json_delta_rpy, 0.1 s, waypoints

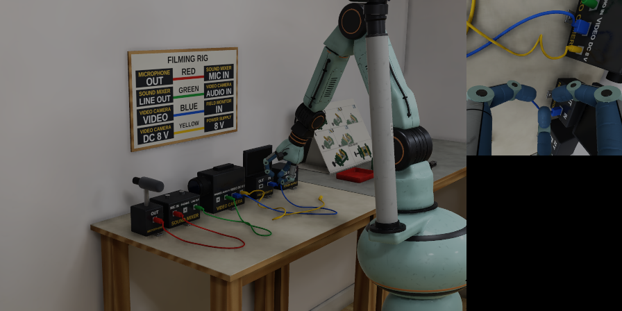R 435 -24 97, 46 8 -89, 86 -31 41, 24, tips 0 -20 133, 17 10 132, -17 10 133. Base. Camera -743 1527 603, 65 -73 -21, -75 -66 0

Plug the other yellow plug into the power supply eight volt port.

{"arm": {"position": {"x": -8.0, "y": -16.0, "z": -0.9}, "rotation": {"roll": -2.4, "pitch": 0.2, "yaw": -4.6}, "thumb": {"thumb_x": 0.0, "thumb_y": -0.2, "thumb_z": 0.0}, "index": {"index_x": 0.1, "index_y": 0.1, "index_z": -0.1}, "middle": {"middle_x": 0.0, "middle_y": 0.1, "middle_z": -0.1}}, "base": {"forward": 0.5, "left": 0.0, "turn_left": 0.0}}
